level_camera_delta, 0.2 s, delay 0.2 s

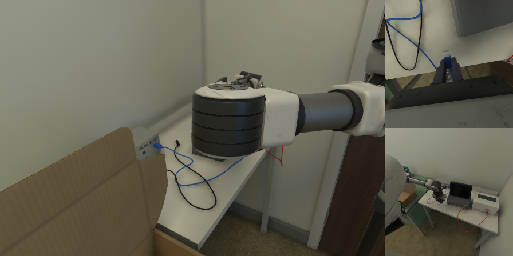R 107 438 666, -15 99 8, 54 1 84, 14. Base. Camera 520, -2 46 89, 100 4 0

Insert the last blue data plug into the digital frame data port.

R501499502500495500491 B500500500
